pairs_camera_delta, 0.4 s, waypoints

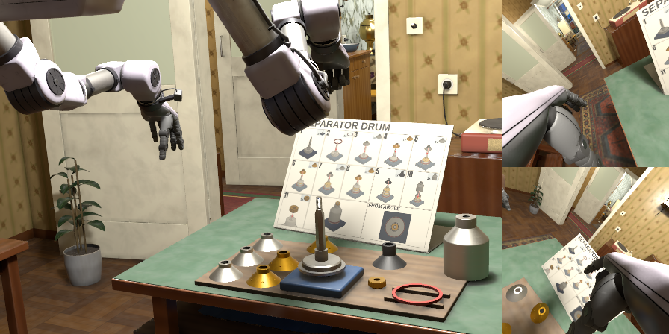R 156 -136 1563, 6 97 22, 21 -23 95, 71, tips 15 -12 123, 26 104 124, 5 43 78, -11 40 68, -27 37 63. L -201 -42 1813, 6 97 22, -21 23 -95, 96, tips 15 12 123, 26 -105 124, 5 -106 125, -16 -106 122, -40 -102 103. Base. Camera 575, -6 -97 -22

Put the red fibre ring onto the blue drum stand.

R: position x=+53 y=+129 z=-74 rotation rx=+0.3 ry=+0.2 rz=+9.0 grip=+1 thumb thumb_x=+0 thumb_y=+0 thumb_z=+0 index index_x=+0 index_y=+0 index_z=+0 middle middle_x=+0 middle_y=+0 middle_z=-3 ring ring_x=+0 ring_y=+0 ring_z=-1 little little_x=+0 little_y=+1 little_z=-3 | base forward=+0 left=+0 turn_left=+0.0
